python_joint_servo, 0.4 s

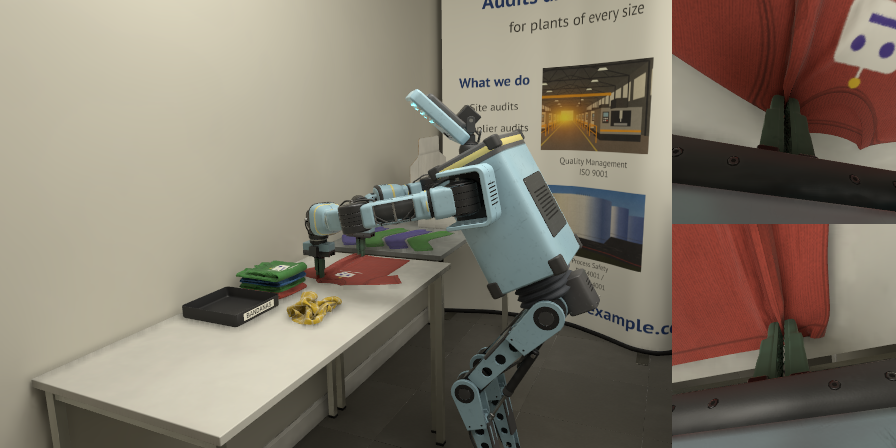R joints 108 21 -92 60 85 -80 -51, 638 -175 20, 1 1 -100, 100 1 1, 4. L joints 107 19 -90 59 83 -82 -50, 634 158 21, -1 0 -100, -100 1 1, 3. Torso joints 388. Base. Camera -475 1923 616, 50 -85 -19, -87 -50 -4
right.servo_j([1.888, 0.372, -1.604, 1.049, 1.477, -1.394, -0.893])
right.gripper.move(0.004)
left.servo_j([1.873, 0.336, -1.571, 1.036, 1.451, -1.430, -0.868])
left.gripper.move(0.003)
torso.move(0.388)
base.move(0.000, 0.000, 0.000)

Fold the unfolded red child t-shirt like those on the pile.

right.servo_j([1.936, 0.414, -1.598, 1.143, 1.482, -1.426, -0.845])
left.servo_j([1.913, 0.379, -1.550, 1.129, 1.451, -1.469, -0.822])
left.gripper.move(0.004)
